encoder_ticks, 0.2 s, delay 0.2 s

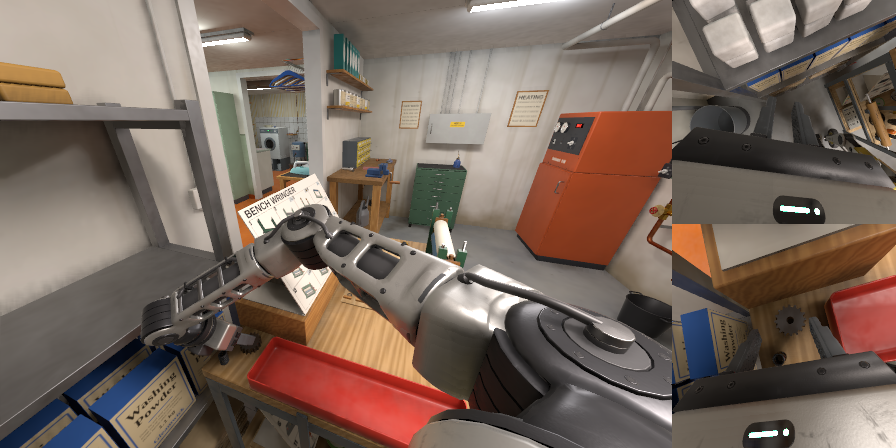R joints 89 15 -119 74 70 -85 -45, 538 -195 63, 19 -54 -82, -94 -34 0, 67. L joints 140 93 -105 136 93 -95 29, 339 341 329, 48 0 -88, -21 -97 -12, 23. Torso joints 471. Base. Head -48 25. Camera 101 -69 537, 61 -68 -42, -75 -67 0
3058,2224,694,2888,2847,1081,1536,67,3638,3111,850,3594,3108,969,2373,23,471,0,0,2048,1499,2329

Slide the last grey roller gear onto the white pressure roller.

3012,2209,695,2821,2853,1080,1572,67,3638,3111,850,3594,3108,969,2373,23,471,0,0,2048,1499,2329
